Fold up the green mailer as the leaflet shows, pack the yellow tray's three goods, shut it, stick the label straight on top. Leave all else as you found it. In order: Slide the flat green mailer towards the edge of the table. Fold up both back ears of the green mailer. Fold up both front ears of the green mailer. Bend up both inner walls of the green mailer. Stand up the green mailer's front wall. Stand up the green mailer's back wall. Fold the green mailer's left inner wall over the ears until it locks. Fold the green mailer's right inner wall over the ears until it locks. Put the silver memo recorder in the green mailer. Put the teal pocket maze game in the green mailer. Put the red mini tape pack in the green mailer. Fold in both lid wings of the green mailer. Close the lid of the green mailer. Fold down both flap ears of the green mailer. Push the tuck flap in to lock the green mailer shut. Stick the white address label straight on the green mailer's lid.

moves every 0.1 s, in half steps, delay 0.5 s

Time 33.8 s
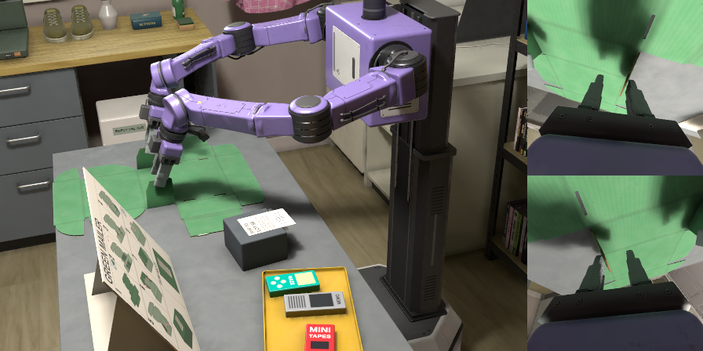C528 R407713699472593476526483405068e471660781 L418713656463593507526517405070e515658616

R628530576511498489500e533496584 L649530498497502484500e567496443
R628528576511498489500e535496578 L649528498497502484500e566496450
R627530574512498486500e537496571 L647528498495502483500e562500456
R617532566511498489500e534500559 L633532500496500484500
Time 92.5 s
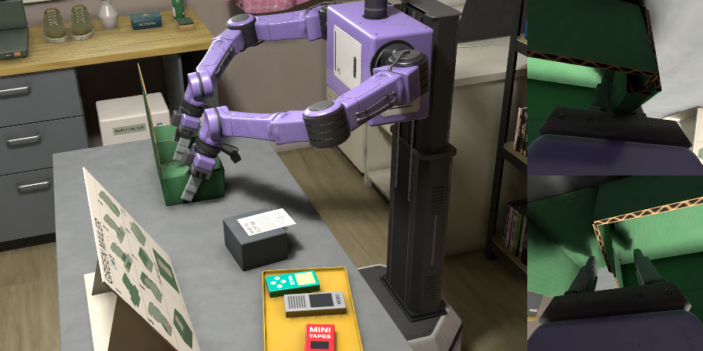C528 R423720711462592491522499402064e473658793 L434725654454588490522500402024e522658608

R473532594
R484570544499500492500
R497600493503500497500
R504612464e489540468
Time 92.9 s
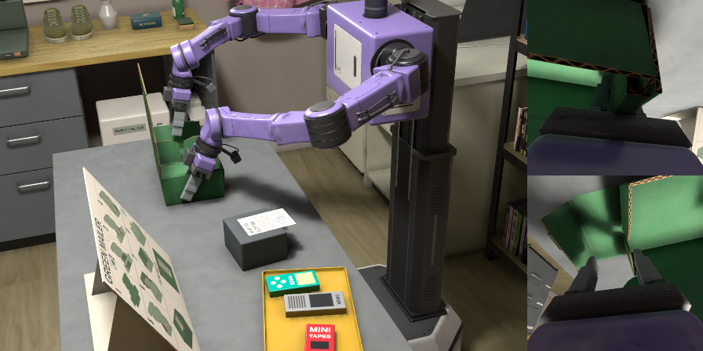C528 R423707721481597487522491403064e474652799 L434725654453587490522501402024e522658607

R504600457e490540467
R503582466e493536473
R503556471
R503534466
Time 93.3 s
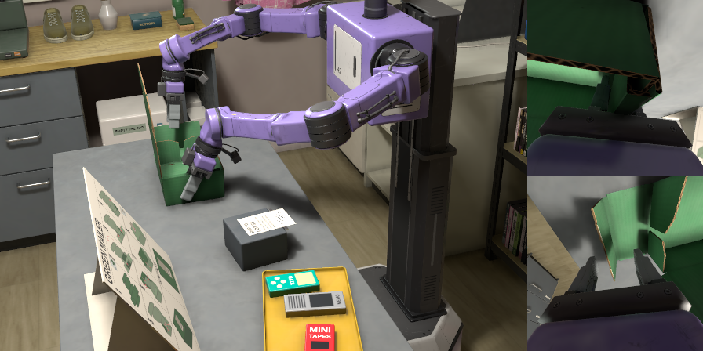C528 R420714734489598484522487403064e478655807 L434725654452587489522500402024e522659607

R503510466497500499500
R502494469495500498500
R501472471487500495500
R500448474478500494500 L493528490
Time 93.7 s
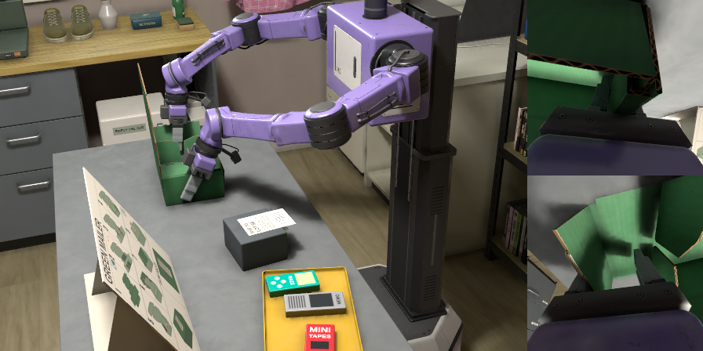C528 R421726729489598485522488403064e477660803 L434725654453587490522500403024e522659607

R502432464466498493500e508492525
R508426451457498490500e512500528
R508438451461500490500e512508523
R506462458471500493500e505506511
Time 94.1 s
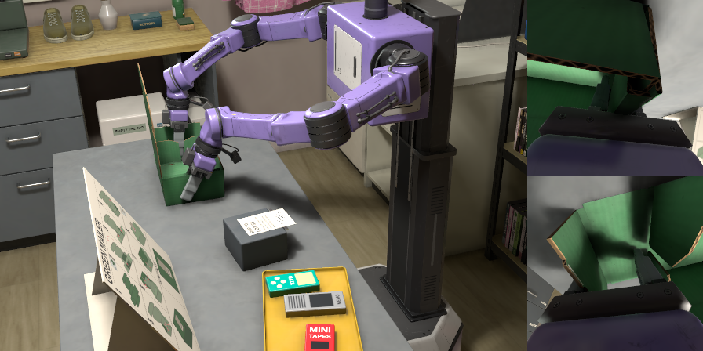C528 R422727726489598485522488403065e476661800 L434725654453587489522500403024e522659607

hold
hold
hold
hold
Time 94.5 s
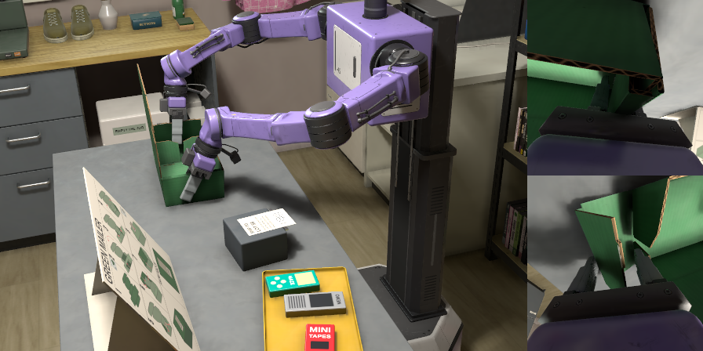C528 R422716723493595470522472406066e477659804 L434725654453587489523500403024e522659607

R505490465479500496528
R509468449461502495500
R510452441449504493500
R512448441442504492500
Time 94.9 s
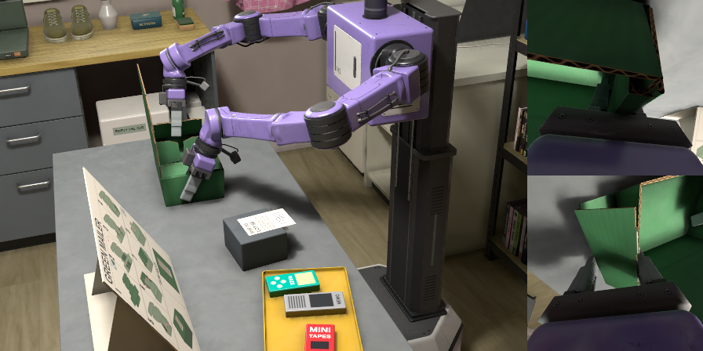C528 R423712721494593463521465409066e478659806 L434725654453587489523500403024e522659607

R512460441441502490500e518536521 L494526496
R511472443443502487500e521546519
R509490450443502487500
R505506461443504487500
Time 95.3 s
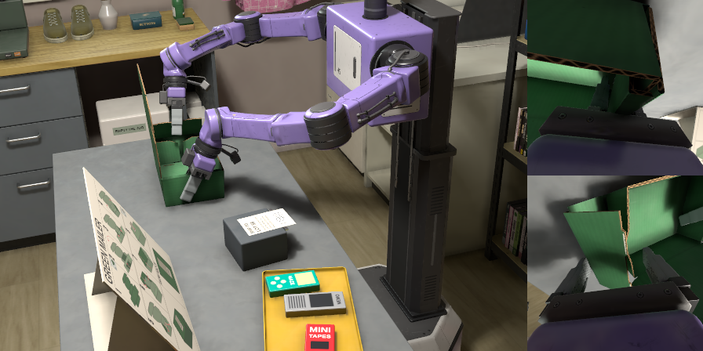C528 R423709717495589454520456412094e478659806 L434725653453587489523500403024e523659607

R501520478443504487500
R499532492447504488500
R497538499460504489500
hold
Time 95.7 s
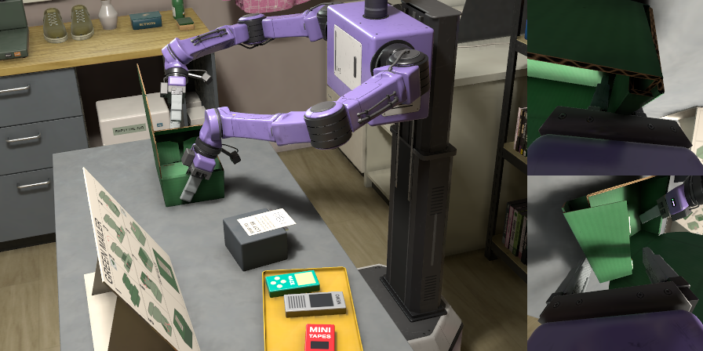C528 R425699709497569428517429431093e481664811 L434725653453587489523500403024e522659607

hold
hold
hold
hold
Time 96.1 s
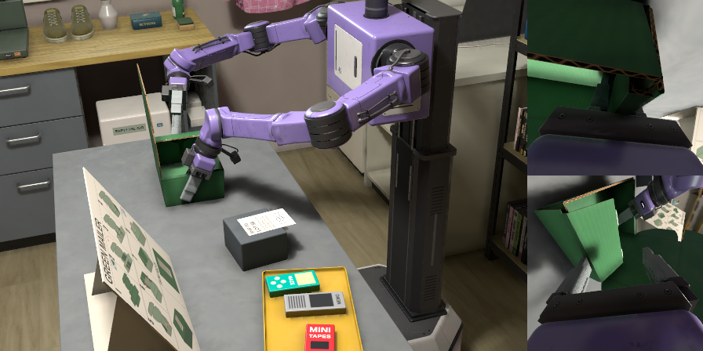C528 R427700707499550413512414451094e485670814 L434725653453587489523500403024e522659607

R495510498512500503500
R493516499523502508500
R493522499533502512500e488474497
R492524501536502513500
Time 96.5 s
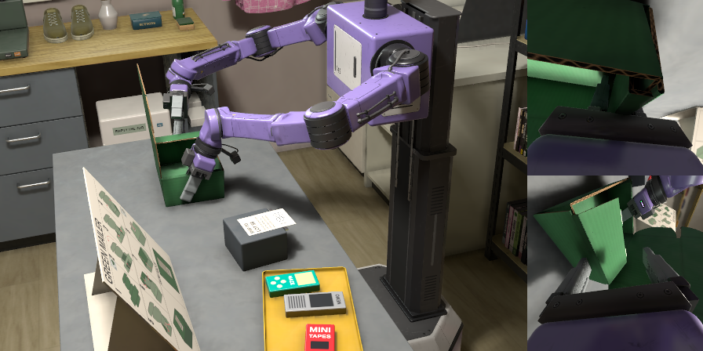C528 R426701707498543410510410457094e487674815 L434725653453587489523500403024e522659607

R492526501538502512500
R492524501535502511500
R494520501527502508500
hold
R493508499
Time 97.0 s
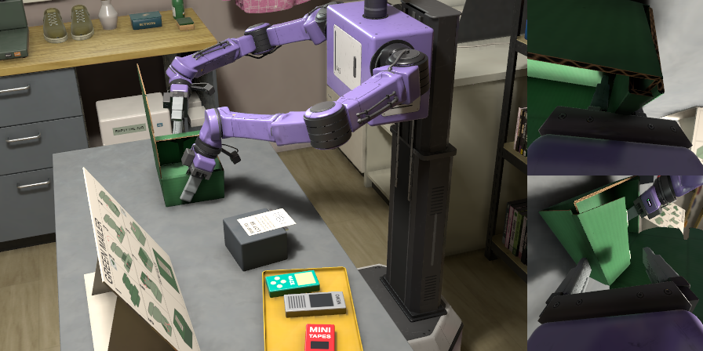C528 R426703708496551414512415449094e486671815 L434725653453587489523500403024e522658607

hold
hold
R494510496511502506460
R495514493524504511460
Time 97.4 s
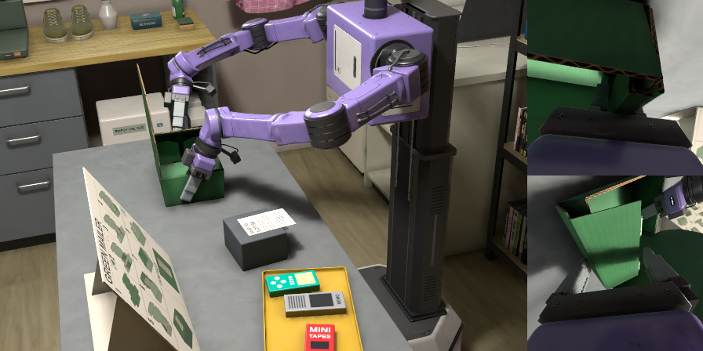C528 R426706708491567426517428433094e483666813 L434725653453587489523500403024e522658607

R497514488533506516490e483478481
R500512478534506518490e480480474
R496516486536506519490e479480470
R496516486536504519490e480482469
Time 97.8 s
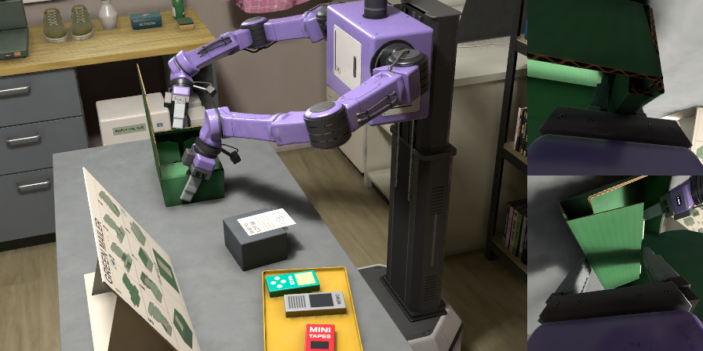C528 R425706708491568428517429431093e483666813 L434725653453587489523500403024e522658607

R495518487535504522490
R493522488537504521490
R492526491537504521500
R489532489538506519500
